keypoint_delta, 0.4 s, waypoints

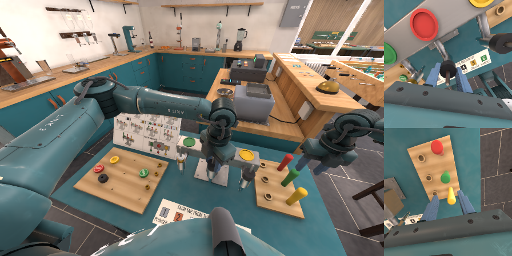R 413 406 254, 0 100 0, 96 0 -29, 46. L 73 381 260, -1 100 0, 52 0 -85, 36. Base. Head 11 40. Camera 591, 0 64 77, 100 0 0

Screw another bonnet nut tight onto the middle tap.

R500500500 L500500501474500526529500470 B500500500
